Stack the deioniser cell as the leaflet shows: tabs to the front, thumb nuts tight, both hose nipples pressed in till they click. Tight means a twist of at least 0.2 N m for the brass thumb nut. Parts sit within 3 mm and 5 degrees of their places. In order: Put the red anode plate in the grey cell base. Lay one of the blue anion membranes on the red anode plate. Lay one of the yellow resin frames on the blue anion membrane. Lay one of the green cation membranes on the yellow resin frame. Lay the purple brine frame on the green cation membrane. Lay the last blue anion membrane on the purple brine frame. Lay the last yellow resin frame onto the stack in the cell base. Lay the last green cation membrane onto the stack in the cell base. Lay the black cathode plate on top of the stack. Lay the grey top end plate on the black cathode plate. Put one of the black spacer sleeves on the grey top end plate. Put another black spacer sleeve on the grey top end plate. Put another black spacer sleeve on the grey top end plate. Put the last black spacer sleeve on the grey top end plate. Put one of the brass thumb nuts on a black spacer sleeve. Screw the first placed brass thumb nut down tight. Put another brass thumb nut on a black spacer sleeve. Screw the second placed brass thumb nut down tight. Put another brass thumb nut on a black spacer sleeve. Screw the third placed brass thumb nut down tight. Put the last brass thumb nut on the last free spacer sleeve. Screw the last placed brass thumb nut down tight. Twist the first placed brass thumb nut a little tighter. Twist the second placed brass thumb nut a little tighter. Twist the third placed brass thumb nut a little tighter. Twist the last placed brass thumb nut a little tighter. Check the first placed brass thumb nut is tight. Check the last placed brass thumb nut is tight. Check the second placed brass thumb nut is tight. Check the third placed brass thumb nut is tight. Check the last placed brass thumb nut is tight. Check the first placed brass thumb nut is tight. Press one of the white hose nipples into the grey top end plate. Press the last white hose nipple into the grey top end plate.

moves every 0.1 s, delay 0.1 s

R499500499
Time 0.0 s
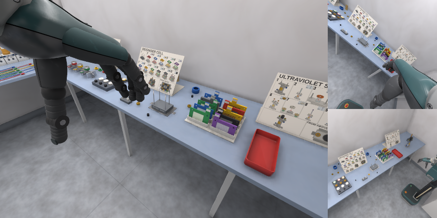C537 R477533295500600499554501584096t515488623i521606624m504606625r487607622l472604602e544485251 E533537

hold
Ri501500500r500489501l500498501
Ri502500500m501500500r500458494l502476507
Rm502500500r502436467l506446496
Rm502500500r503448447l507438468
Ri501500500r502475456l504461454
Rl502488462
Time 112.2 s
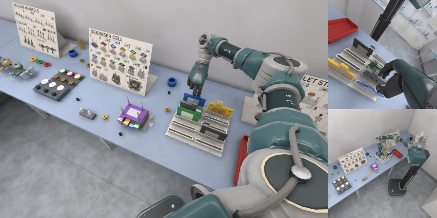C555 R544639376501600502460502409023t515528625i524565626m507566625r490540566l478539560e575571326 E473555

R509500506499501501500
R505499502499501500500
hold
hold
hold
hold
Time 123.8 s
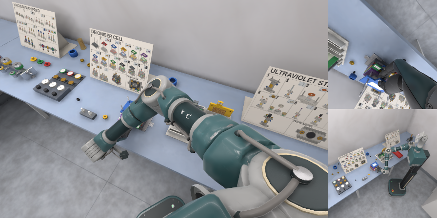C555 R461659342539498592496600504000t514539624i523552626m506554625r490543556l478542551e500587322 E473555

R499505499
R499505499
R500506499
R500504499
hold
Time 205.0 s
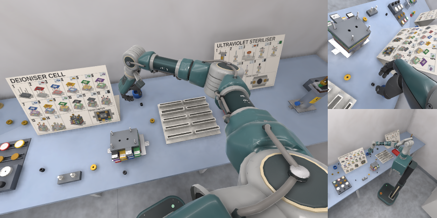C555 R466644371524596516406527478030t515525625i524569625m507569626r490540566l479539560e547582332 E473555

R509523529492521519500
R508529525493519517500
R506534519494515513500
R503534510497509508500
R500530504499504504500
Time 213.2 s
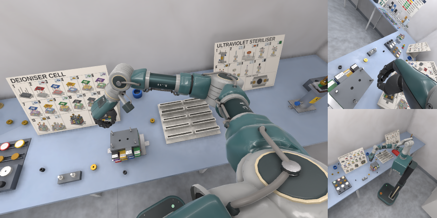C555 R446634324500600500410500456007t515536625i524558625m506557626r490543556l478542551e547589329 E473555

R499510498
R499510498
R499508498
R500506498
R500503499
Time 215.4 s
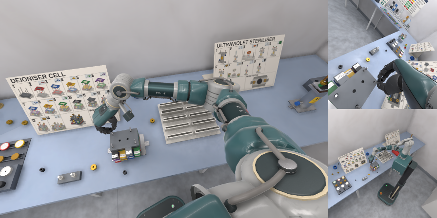C555 R445641322500600500410500456007t514536625i524558625m506557626r490543556l478542551e546593327 E473555

R500506498
R500505498
R500505499
R499505499
R499505499
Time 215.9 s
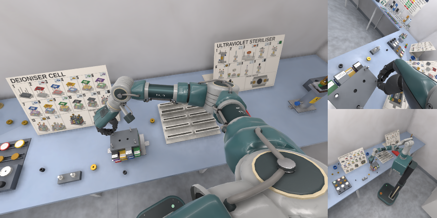C555 R445644322500600500410500456007t514536625i524558625m506557626r490543556l478542551e546594327 E473555

R500505499
R500506499
R500506498
R499506498
R499505498
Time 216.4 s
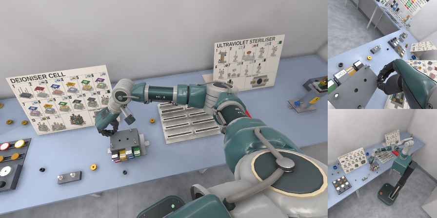C555 R445647322500600500410500456007t514536625i524558625m506557626r490543556l478542551e546595326 E473555

R500505499
R500505499
R500506499
R499505499
R499504499
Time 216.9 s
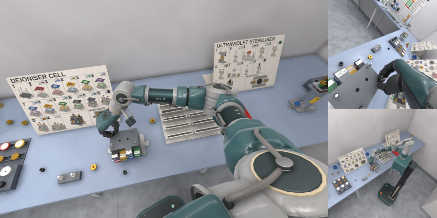C555 R445650322500600500410500456007t514536625i524558625m506557626r490543556l478542551e546596325 E473555

R500500499
hold
hold
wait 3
Rt499510497i499495498m500494497
R499500498500502500500t500503499i500498499m500498499
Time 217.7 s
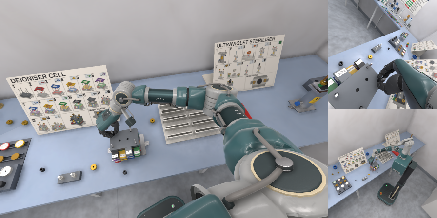C555 R445650322500600500410500456007t515536625i524558625m506557626r490543556l478542551e546596325 E473555

Rt500499500i500501500m500501500
R500500498500502500500t500499500i500502500m500501500
R500498499500500500500t500498500i500502500m500502500
R500496499500498500500t500498500i500502500m500502500
R499490499t500494500i500506500m500506500r500499501l500499501
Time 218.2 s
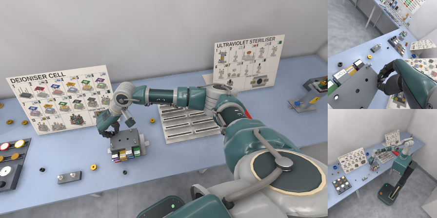C555 R445649322500600500410500457011t514534625i524560625m506560626r490543556l478542551e546596325 E473555

R499485498500498500500t500493499i500508500m500507499r500497503
R499479499i500505500r500498506l500499504
R500477498t501498500r500499504l500499504
R500475499r500500503l501499506
R500476499r500500502
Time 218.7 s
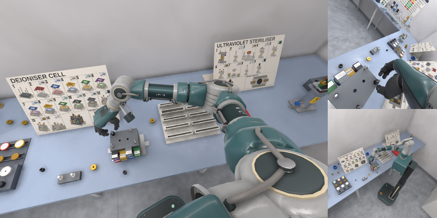C555 R445641322500600500411500455025t515527624i524567625m506567625r490540561l478540555e546592327 E473555

R499484499r500500502l501499504
Rr500500502l500500502
Rr500500502
Rr500500502l500500501
R500500498r500500502
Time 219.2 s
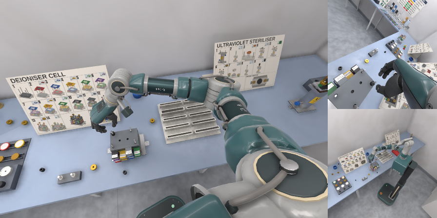C555 R445636322500600500411500455024t515527625i524567625m506567625r490540565l478539560e546591328 E473555

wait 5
R499500499
hold
hold
R500500499
hold
hold
R503498489500496500500t500497499i500503500m500503500
R507497477500491500500
R511495466500486500500t500497500
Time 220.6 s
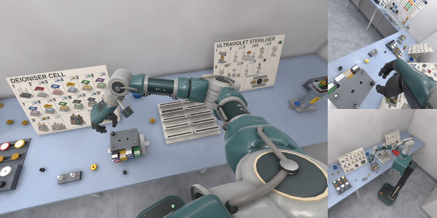C555 R446636320500600500412500452027t515526624i524568625m506568625r490540566l478539560e547591328 E473555

R513494460500484499500
R515494455500482499500
R515495453500480499500
R515501453500480500500
R514509456500481500500
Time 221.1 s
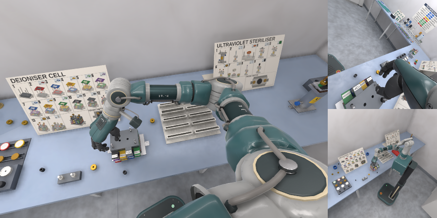C555 R453633300500600501430500428031t515524624i524570625m506570625r490540566l478539560e548592328 E473555

R511521466499486499500
R507530478499491499500
R503536489
R502537495500498500500
R501536498
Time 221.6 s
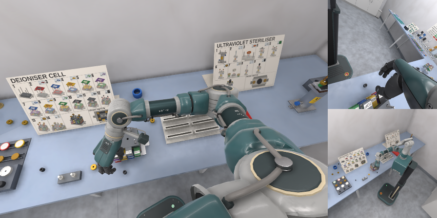C555 R457646288500600500444500417031t515524624i524570625m506570625r490540566l478539560e548599324 E473555

R500535499e501510493
R499533499e500509494
R499530499
R500526499
R500521499
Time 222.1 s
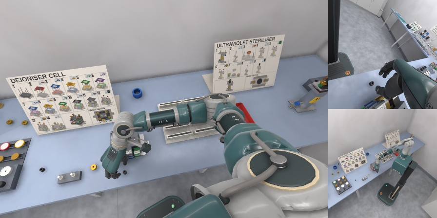C555 R457662288500600500445500417031t515524624i524570625m506570625r490540566l478539560e547604320 E473555

R500516499
R500512499
R500508499
R499505499
R499502499
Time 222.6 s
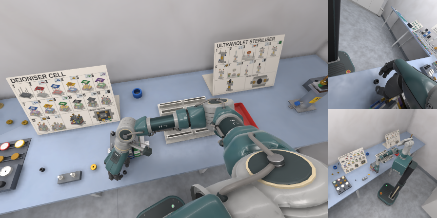C555 R457669288500600500445500417031t515524624i524570625m506570625r490540566l478539560e547606318 E473555

hold
hold
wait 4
R499501498
R499503497
R499504496
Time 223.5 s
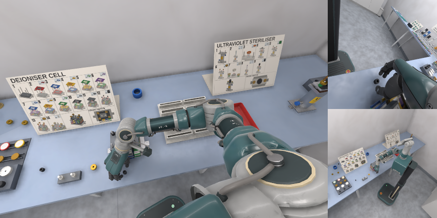C555 R457670288500600500445500417031t515524624i524570625m506570625r490540566l478539560e547606318 E473555

R500505496
R500505497
R500506498
R500506499
R500506499
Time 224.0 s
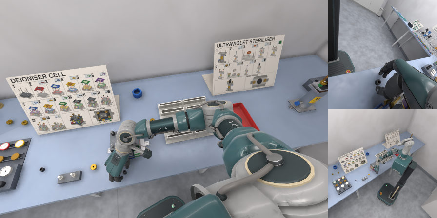C555 R457673287500600500445500417031t515524624i524570625m506570625r490540566l478539560e547607317 E473555

R500506499
R500506499
R500506499
R499506499
R499506498
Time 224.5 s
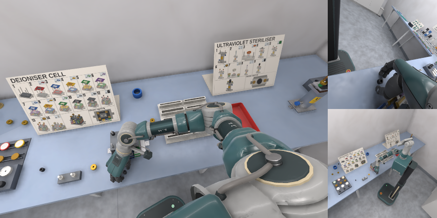C555 R457676287500600500445500417031t515524624i524569625m506570625r490540566l478539560e546608317 E473555

R500500499
hold
hold
hold
hold
hold
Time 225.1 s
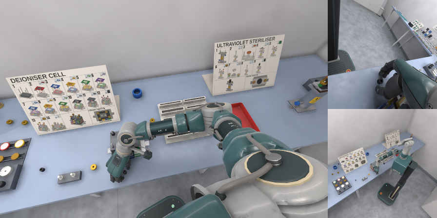C555 R457676287500600500445500417031t515524624i524569625m506570625r490540566l478539560e546608317 E473555

Rt500503500i500499501m500499501
Rt500506500i500496500m500496500
Ri500495500m500495500
Rt500505500i500494500m500495500
Rt500504500i500495500m500495500
Rt500505500i500495500m500495500
Rt500505500i500494500m500495500
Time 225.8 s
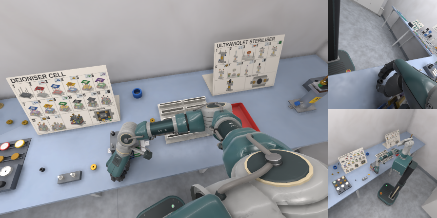C555 R457675287500600500444500417017t515531625i524563626m506563625r490540566l478539560e546608317 E473555

Rt500505500i500494500m500495500
Rt500505500i500494500m500495500
Rt500500499i499499500m500497500
Rt500506498i499497499m500498499l501500499
Rt501512496i499495498m500497498r500500497l501500497
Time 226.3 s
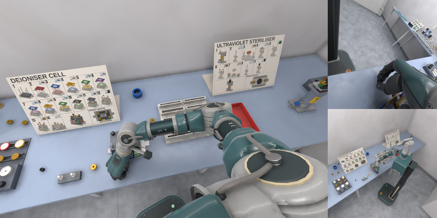C555 R457675287500600500445500417010t515533625i524558626m506558626r490540566l478539560e546608317 E473555

R499500499t501516495i499493497m500495497
R499493499r500500497
R500484498t500513496i498493497m500494497r500500497l501500497
R500474499
R500468498r500500497
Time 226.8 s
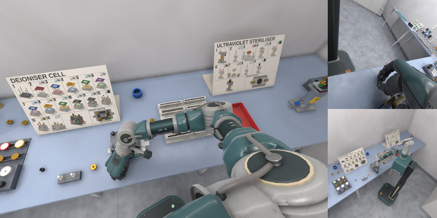C555 R457671287500600500445500417007t516536624i524557625m507558625r490540562l479539556e547607318 E473555

R499464499r500501497l500500498
R499462498
R499461498r500501497l500501498
R499461499
R499461499
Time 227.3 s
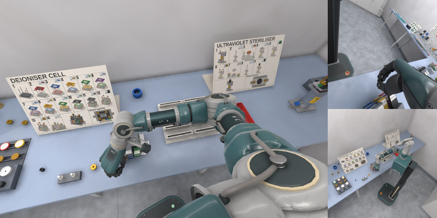C555 R457655287500600500445500417007t516536624i524557625m507558625r490541558l479539553e548602322 E473555

R499460500r500501499l500501499
R496459505
R492460512
R486468524r499501499l500501499
R481479535500500500500
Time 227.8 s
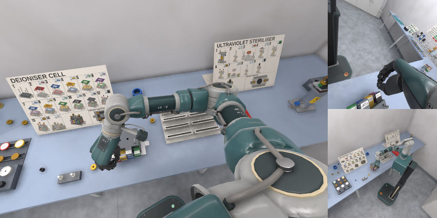C555 R455633291500600500445500417007t516536624i524557625m507558625r490542557l478541552e544593328 E473555

R481492537
R483501533
R488508522
R493512512
R497513503
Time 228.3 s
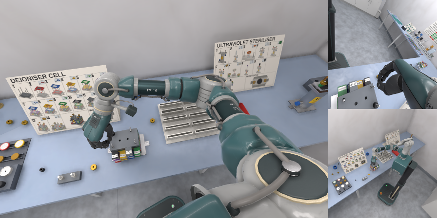C555 R448632306500600500445500417007t516536624i524557625m507558625r490542556l478542551e539591329 E473555

R499512500
R500510499
R500508499
R500506499
R500505498
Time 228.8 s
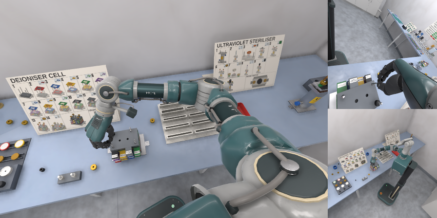C555 R447637307500600500445500417007t516536624i524557625m507558625r490542556l478542551e539593328 E473555

R500504498
hold
hold
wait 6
R500501499
R501502501
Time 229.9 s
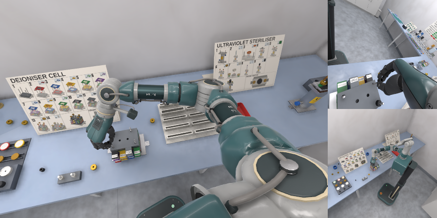C555 R447639307500600500445500417007t516536624i524557625m507558625r490542556l478542551e539593328 E473555

R501503502
R501504501
R500505500
R500505499
R500505499
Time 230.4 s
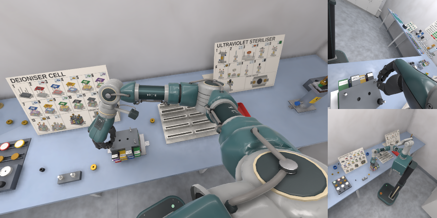C555 R448641308500600500445500417007t516536624i524557625m507558625r490542556l478542551e539594327 E473555

R500505498
R500506498
R499506498
R499506499
R499505499
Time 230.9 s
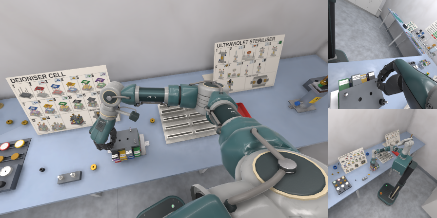C555 R448644308500600500445500417007t516536624i524557625m507558625r490542556l478542551e539595327 E473555

R500505499
R500505498t499513496i499494498m499494497r500501500
R500506498
R499506499
R499505499
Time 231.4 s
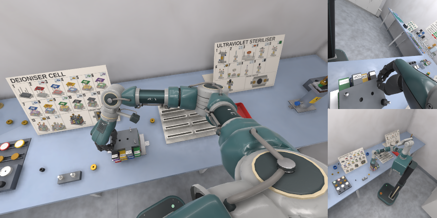C555 R448647308500600500445500417006t515536624i524557625m506558625r490543556l478542551e539596326 E473555

R499505499
R500505498
R500506498
R500506498
R499506499
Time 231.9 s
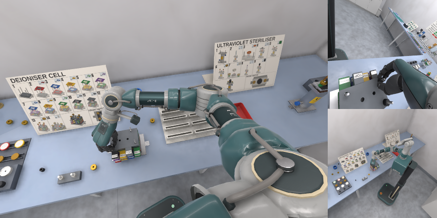C555 R448649308500600500445500417006t515536624i524557625m506558625r490543556l478542551e539597325 E473555

R499504499
R500500499
hold
hold
hold
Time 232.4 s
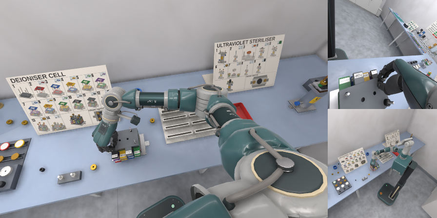C555 R448650308500600500445500417006t515536624i524557625m506558625r490543556l478542551e539597325 E473555

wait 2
Rt500508497i499496499m500496498
R499500498500501500500t500502500i500499500m500499500
R499500498500502500500t500499500i500501500m500501500
R499500499500503500500t500499500i500502500m500502500
R500499499500501500500t500499500i500502500m500502500
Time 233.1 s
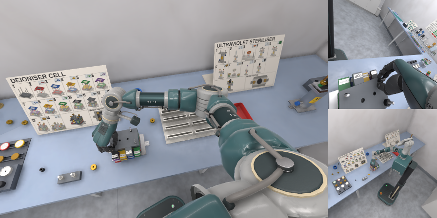C555 R448650308500600500443500418010t515535625i525558625m506559625r490543556l478542551e540597325 E473555

R500496499500498500500t500498500i500503500m500503500
R500490499t500493500i500507500m500507500r500499502l500499501
R499485499501498500500r500500504l501497503
R499480498i499505500m500504500r500499503l500499504
R500477498r500498506l500499503
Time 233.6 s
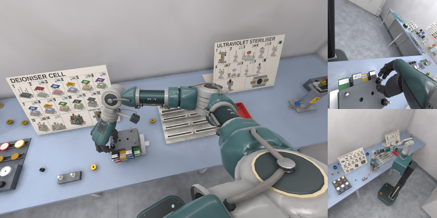C555 R448646308500600500445500417023t515528625i525565625m506566625r490542559l478540553e539596326 E473555

R500475499l500501504
R500477499r500500504l501499505
R499484498r500500502
Rr500500502
hold
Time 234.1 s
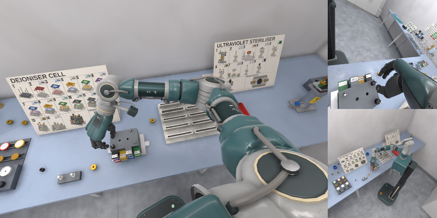C555 R448636308500600501445500417024t515527625i524567625m506567625r490540565l479539559e539592328 E473555

Rr500500501
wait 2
B501503503
B504510512
B509522525
B513535539
B517546550
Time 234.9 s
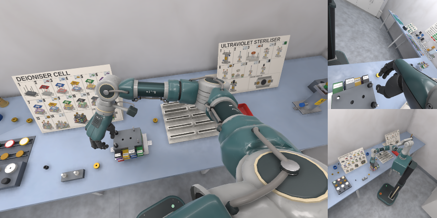C555 R447636307499600500445500417024t515527625i524567625m506567625r490540566l479539559e532592329 E473555

B520555560
B522561567
R501499499500500500500 B522566572
B522567574
R501499498 B522566573
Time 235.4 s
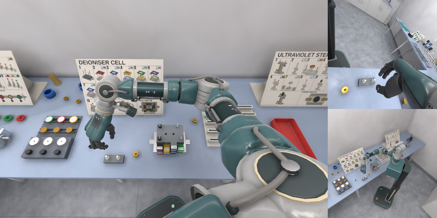C555 R447636307500600500445500417024t515527625i524567625m506567625r490540566l479539559e532592328 E473555

B521562569
B520557563
B517549554
B514539543
B510527530
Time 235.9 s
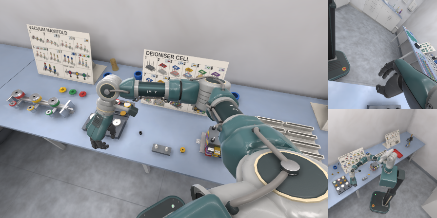C555 R449636307500600500445500417024t515527625i524567625m506567625r490540566l479539559e538592328 E473555

B506514517
hold
hold
hold
hold
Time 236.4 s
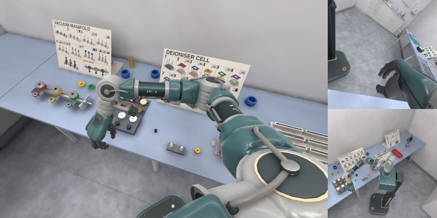C555 R448635308500600500445500417024t515527625i524567625m506567625r490540566l479539559e539592328 E473555

hold
hold
hold
hold
R509503505500498500500t500497500i500502500m501502500
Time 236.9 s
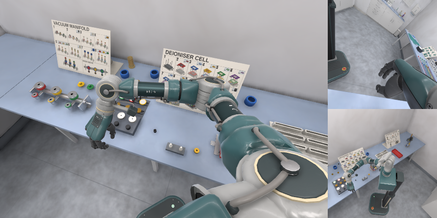C555 R448636308500600500445500417024t515527625i524567625m506567625r490540566l479539559e539592328 E473555

R519507513500497500500i500503500m501503500
R529510521500495500500
R535512526500494500500m500501500
R540514529500493500500
R542515531500492499500
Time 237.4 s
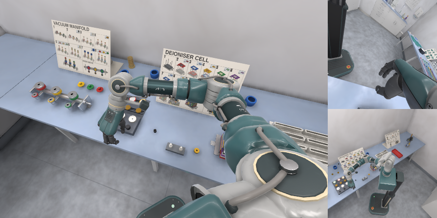C555 R460640317499600500451500413030t515525625i524569626m507569625r490540566l479539559e550591328 E473555

R542515531500492499500
R542515530500492499500
R541517529500493499500
R537519527500493499500
R529524522500495500500
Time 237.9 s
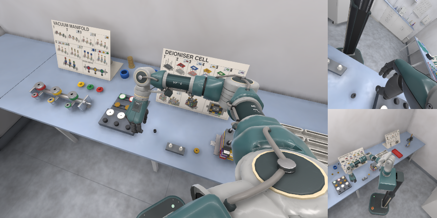C555 R480648333500600500463500407030t515525625i524569626m507569625r490540566l479539559e560589326 E473555

R522529516501496500500
R513530508
R505528503
R500524499
R500520499
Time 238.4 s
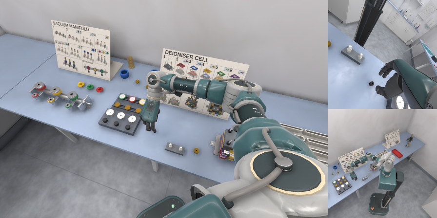C555 R488662339500600500467500405030t515525625i524569626m507569625r490540566l479539559e560593324 E473555

R500515499
R500512499500499500500
R499508498
R499504498
hold
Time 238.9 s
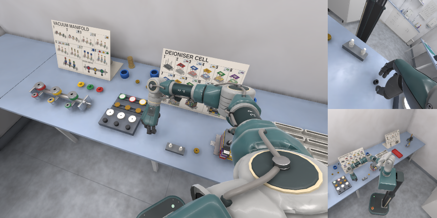C555 R488669339500600500468500405030t515525625i524569626m507569625r490540566l479539559e558595323 E473555

R500500499
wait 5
R500500498
R500502498
R500504497
R500505497500501499500
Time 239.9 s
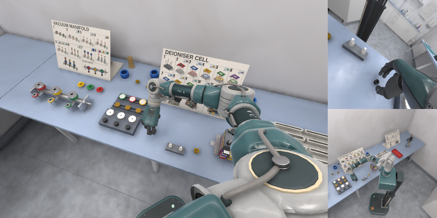C555 R489670339500600500468500405030t515525625i524569626m507569625r490540566l479539559e558595323 E473555

R500505497
R500505498
R499505498
R499505499
R500505499
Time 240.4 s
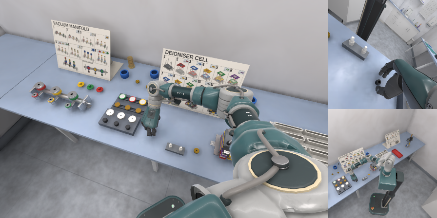C555 R488673338500600500467500405030t515525625i524569626m507569625r490540566l479539559e557597323 E473555

R500505499
R500505499
R500505499
R500505499
R500505498
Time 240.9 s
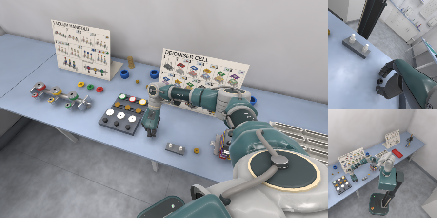C555 R489675338500600500467500406030t515525625i524569626m507569625r490540566l479539559e556597322 E473555

R499505498
R500499499
R500499499
hold
hold
